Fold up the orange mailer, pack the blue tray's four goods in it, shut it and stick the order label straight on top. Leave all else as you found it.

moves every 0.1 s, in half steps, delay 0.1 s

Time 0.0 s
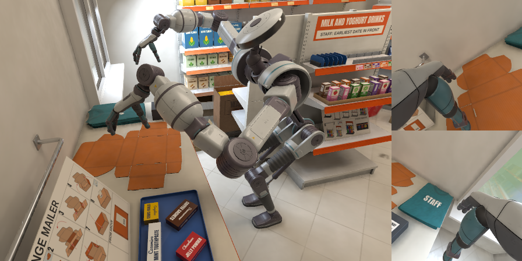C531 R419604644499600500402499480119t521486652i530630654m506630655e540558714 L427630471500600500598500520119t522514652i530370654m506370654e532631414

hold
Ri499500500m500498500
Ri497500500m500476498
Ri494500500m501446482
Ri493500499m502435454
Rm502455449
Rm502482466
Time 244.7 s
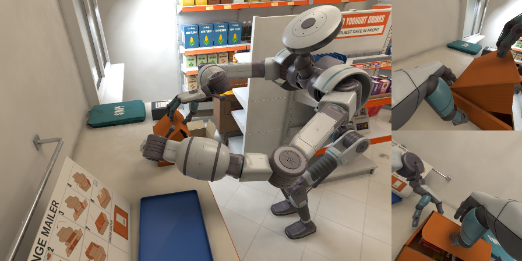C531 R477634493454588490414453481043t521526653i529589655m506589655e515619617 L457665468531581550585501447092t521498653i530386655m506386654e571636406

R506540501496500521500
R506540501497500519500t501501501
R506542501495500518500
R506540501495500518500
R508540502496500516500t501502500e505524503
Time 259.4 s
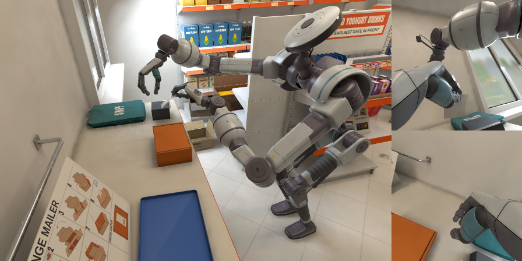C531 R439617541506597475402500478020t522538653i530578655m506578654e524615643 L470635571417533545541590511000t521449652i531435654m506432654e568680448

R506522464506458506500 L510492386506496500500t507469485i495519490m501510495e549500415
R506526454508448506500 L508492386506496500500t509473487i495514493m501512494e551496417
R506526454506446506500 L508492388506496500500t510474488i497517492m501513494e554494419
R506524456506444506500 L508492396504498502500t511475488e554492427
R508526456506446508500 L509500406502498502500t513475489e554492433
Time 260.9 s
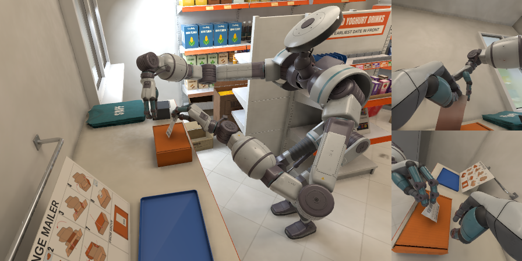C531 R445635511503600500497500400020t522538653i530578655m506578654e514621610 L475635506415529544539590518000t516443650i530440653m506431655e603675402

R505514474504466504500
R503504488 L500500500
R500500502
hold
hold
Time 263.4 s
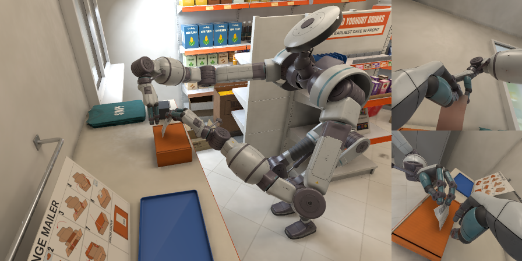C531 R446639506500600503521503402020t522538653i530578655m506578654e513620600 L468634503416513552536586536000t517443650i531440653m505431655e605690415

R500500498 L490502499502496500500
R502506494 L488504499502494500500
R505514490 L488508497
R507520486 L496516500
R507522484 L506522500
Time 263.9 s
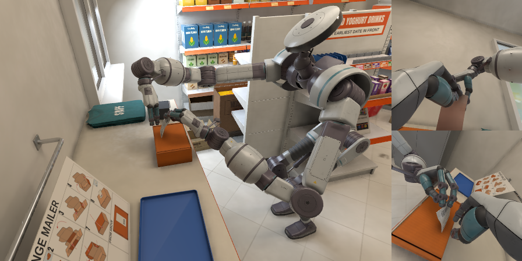C531 R446640505500600503521503402020t522538653i530578655m506578654e513621600 L466634503414512550534586538000t517443650i531440653m505431655e604692418

R509520484502500502500 L514524503
R509520486 L514524503t509474487e520516507
R509518486 L516526505e520514505
R507520486 L516526505e520516505
R505514490 L516526505e522518509
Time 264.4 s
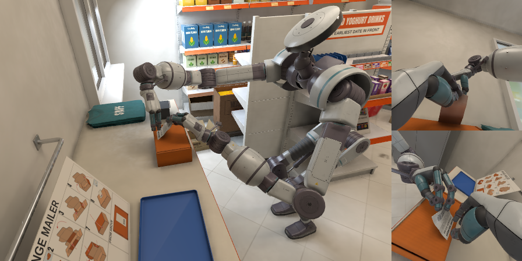C531 R448645501499600504521504402020t522538653i530578655m506578654e513624599 L469640503414512550534586539000t517442650i531440653m505430655e608696420

L514526503e522518509
L516524503e522516509
L516522503e522516507
L510514503e514510507
Le504504502
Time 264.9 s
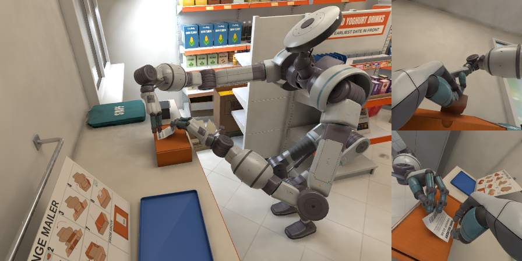C531 R449647500499600504521504402020t522538653i530578655m506578654e513625599 L473647504414512550534586538000t517442650i531440653m505430655e614700422

hold
hold
hold
R504508502
R508516504e503508514
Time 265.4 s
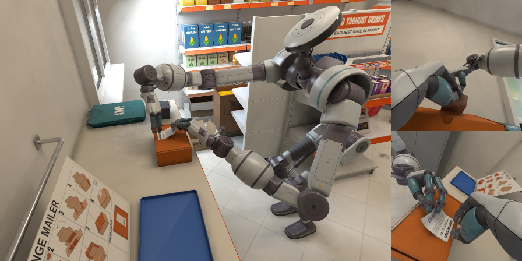C531 R449647500499600504521504402020t522538653i530578655m506578654e513625599 L473647504414512550534586539000t517442650i531440653m505430655e615701422

R512524505498500498500e503512516
R512520503
R508520502
R504518502
R504518500
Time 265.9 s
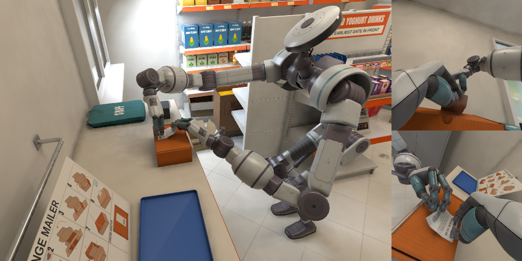C531 R451652501499600503521503402020t522538653i530578655m506578654e514628602 L473647505414512550534586538000t517442650i531440653m505430655e615700422

R504516500
R502510500
hold
hold
R500506502
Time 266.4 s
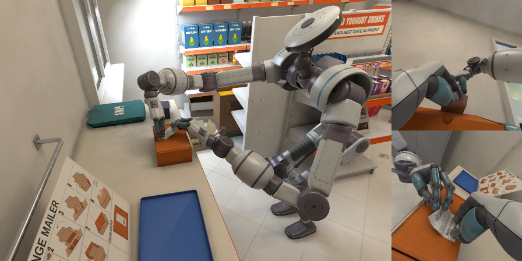C531 R452654501500600503521503402020t522538653i530578655m506578654e514630603 L473647504414512550534586538000t516442650i531440653m505430655e615701422

R500508502
hold
R500510500
hold
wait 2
Ri501502500
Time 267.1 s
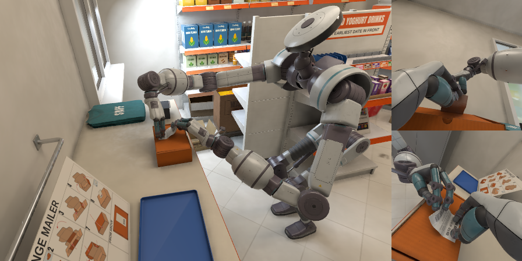C531 R452654500500600502521502402019t522538653i530577654m506578654e514630603 L473647504414512550534586539000t516442650i531440653m505430655e615701422

hold
hold
R498508502
Lt504486495i498509496m501508497
Lt500499500i500500501m500501500
R500510502 Lt500501500i500499500m500499500
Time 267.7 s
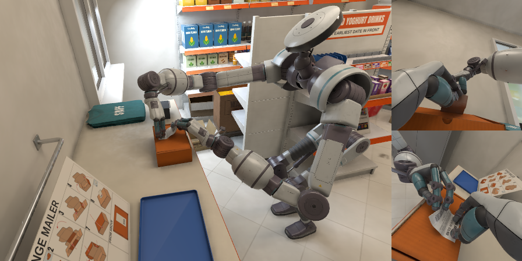C531 R452654501499600503521503402020t522538653i530578654m506578654e514630603 L473647504414512550534586538000t516442650i531440653m505430656e615701422

Rt499500500m500501501
Ri499502501 Lt501501500i500498500m500500499
Lt501501500m500499499
Lt501505500i501494500m500496499
Lt504512502i501487501m500493499
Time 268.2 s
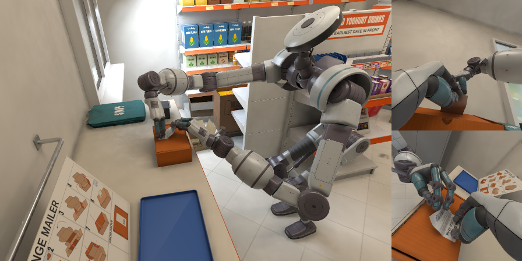C531 R452654501499600502521502402020t521538653i530578654m506578654e514630603 L473647505414512550534586538000t515444650i531439653m505428656e615700422

Lt505517503i500482502m501491499
Lt506517504i500479503m501495500
Rt501500500 Lt505514504i498480503m500499500
Lt502506501i498485502
Li499498500m500502499
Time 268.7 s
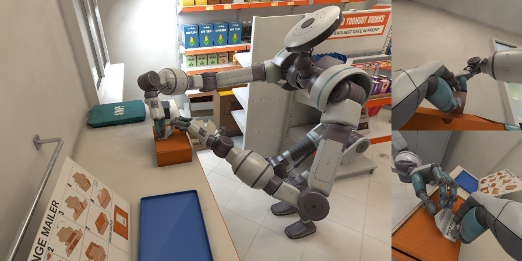C531 R452654501499600503521503402020t521538653i529578655m506578654e514630603 L473647505414512550534586538022t521461653i530419654m506418655e615700422

Ri501501501 Li500505500
Li501507500
hold
hold
hold
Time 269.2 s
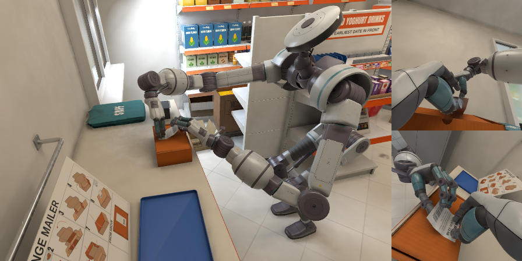C531 R452654501500600502521502402019t522538653i530578655m506578655e514630603 L473647504414512550534586538023t521464653i530420655m506420654e615700422

Ri500502500
hold
L498502500
hold
Rt499500500
R498512500
hold
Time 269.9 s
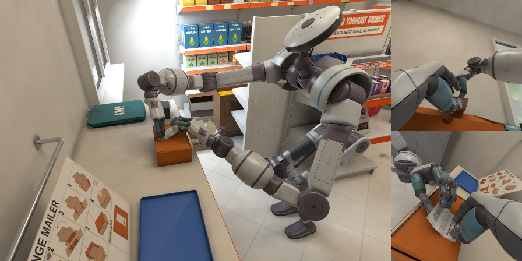C531 R452654501499600502521502402019t522538653i530578655m506578654e514630603 L473647505414512550534586538023t521464653i530420655m506420654e615701423

Rt500499500 L506502500
L514502503
L520502503
L520504505
L526506505e516502493
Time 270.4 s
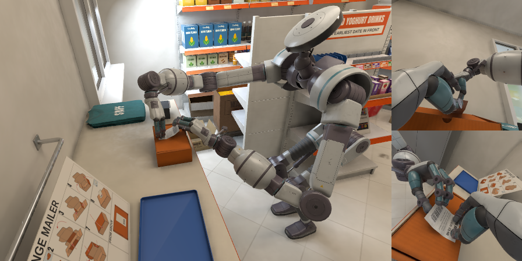C531 R452654501499600502521502402020t521538653i530578654m506578654e514630603 L476647505414512550534586539023t521464653i530420655m506420654e617701422

L532506508e521502491
L540502508e525502489
L545498510e527502489
Rm501502501 L550494505e529498484
L548486493e531490474
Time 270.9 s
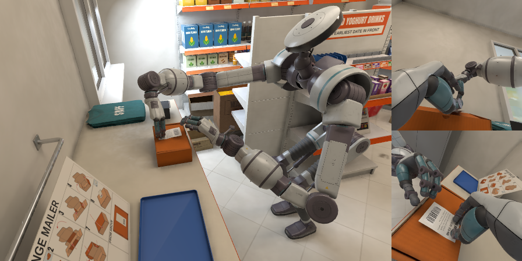C531 R452654501499600502521502402020t521538653i530578654m506578654e514630603 L486648507414512549534586539023t521464653i530420655m506420654e622702420

Rt499500500i499502500 L540472458e535474452
Rm500502501 L530460424e540456432
L525454403e544444422
Ri500502501m499502501 L523452401e546438422
L523452403e548438428
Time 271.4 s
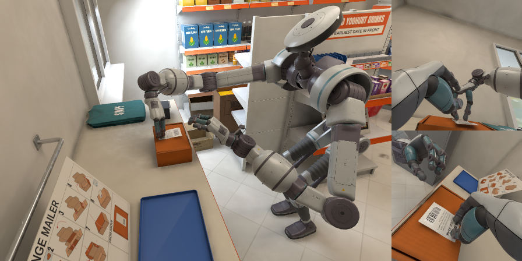C531 R452654501499600502521503402020t521538653i529578654m506578654e514630603 L496639492414512550534586539023t521464653i530420655m506420654e632694406

L521456409e547442438
L513472443e532462464
L503490478e513486489
Rt500500501i501502501 Le500502502
hold
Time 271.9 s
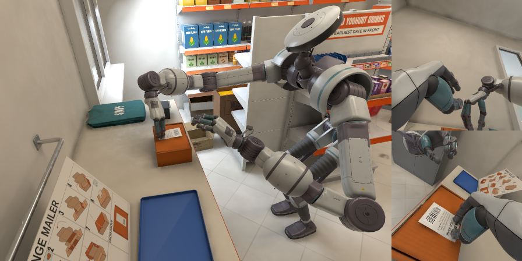C531 R452654501499600502521502402020t521538653i529578655m506578654e514630603 L500631477414512550535586538023t521464653i530420655m506420654e641682393

Rt501500500
Rm500501501
R500512502
R508510506
R517510513
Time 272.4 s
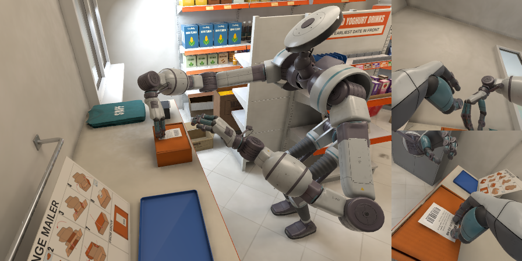C531 R452654501499600502521502402020t522538653i530578655m506579655e514630603 L500631477414512550534586539023t521464653i530420655m506420654e641682394

R525508517
R527508518
R531508514
R536508510
R538508508i500501500
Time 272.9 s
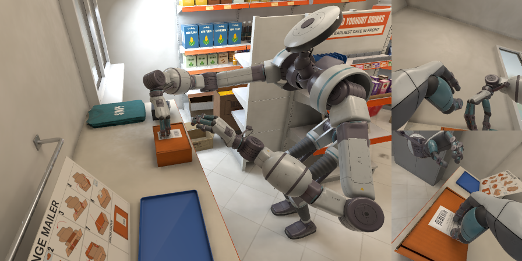C531 R459654504499600502521503402020t522538653i530579655m506579655e516633609 L500631477414512550534586539023t521464653i530420655m506420654e641682394

R538508508i500500499
R538506508
R538506508m500501500
R538506508
R536506506i500499500
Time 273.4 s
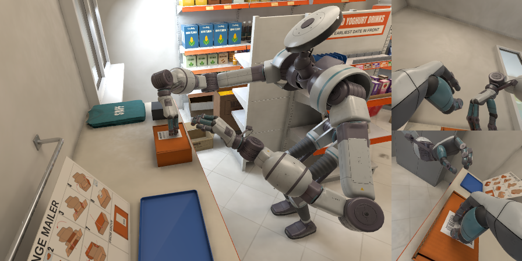C531 R468655506499600503521503402020t522538653i530579654m506578654e518636616 L500631477414512550534586539023t521464653i530420655m506420654e641682394

R527506491
R511506477i500500501
R492506471
R471506480
R459508488m500502501
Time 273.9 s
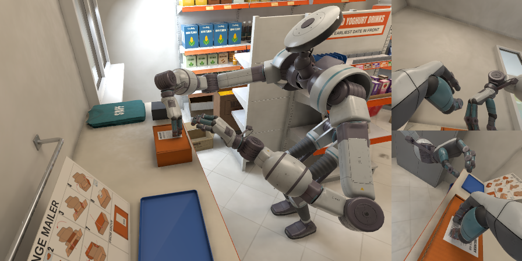C531 R471655503499600503521503402018t522538653i530576654m506578654e518637616 L500631477414512550534586539023t521464653i530420655m506420654e641682394

R455508490i500503501
R455510490
R455510490
R452508491i499504501m500502502
R453510489
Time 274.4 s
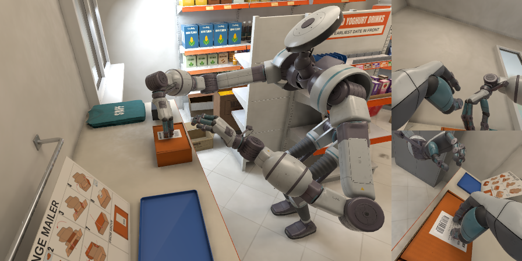C531 R461655500500600502521502402019t522538653i530577655m506578654e516635608 L500631477414512550534586539023t521464653i530420655m506420654e641682394

R455510490
R456510492
R470510494
R486510497i500502500m499503501
hold
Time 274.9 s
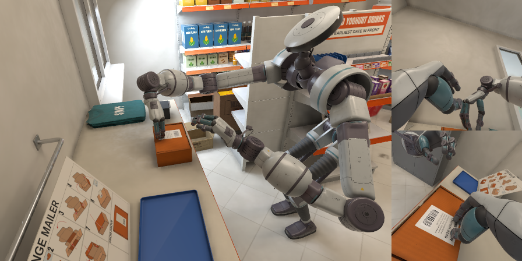C531 R452654499500600502521502402020t522538653i529579655m506577655e514632600 L500631477414512550534586539023t521464653i530420655m506420654e641682394

R496510500i500501500
hold
Rm500503501
R498498500500500500500t500498500i500502500m500505501
R498478500t500495500i500506500m500509501
R498454506502500500500t500491500i500509500m500512500
R496442538t500490500i500509500
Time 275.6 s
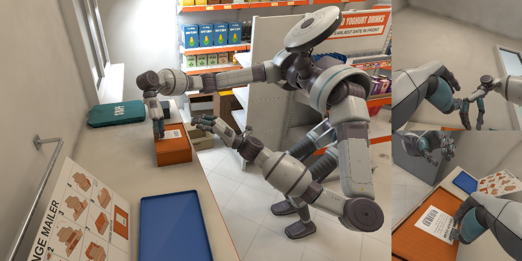C531 R451652499500600502521502402029t522535653i530583655m505585655e514631600 L499632477414512550535586539023t521464653i530420655m506420654e641682394

R494444578t500490500i500508500m500507499
R488450604e506480570
R488452608t500496500m500502500e508476571
R488450606e510476567
R490448602e513480561
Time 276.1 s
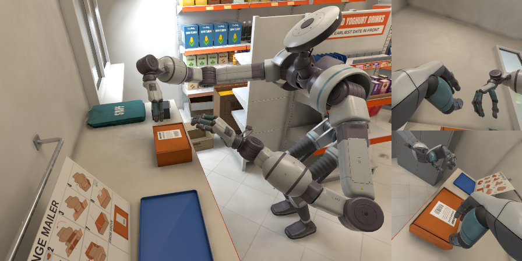C531 R449638520499600503521503402049t521523653i530593655m505594654e515625611 L499631477414512550535586538023t521464653i530420655m506420654e641682394

R490450604e511478557
R491456598e511476551
R493472564
R497488524
hold
